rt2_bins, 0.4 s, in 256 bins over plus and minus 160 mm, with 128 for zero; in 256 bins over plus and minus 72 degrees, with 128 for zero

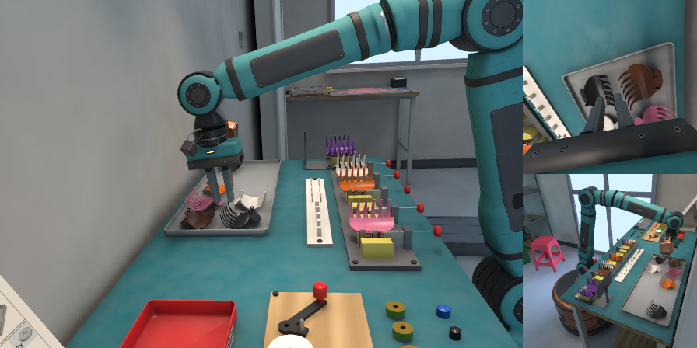R 659 -227 69, -11 3 -99, 87 -47 -11, 19. Camera 826 580 365, -29 -91 -29, -95 32 -5

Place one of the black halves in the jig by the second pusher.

0 127 129 108 128 128 128 209
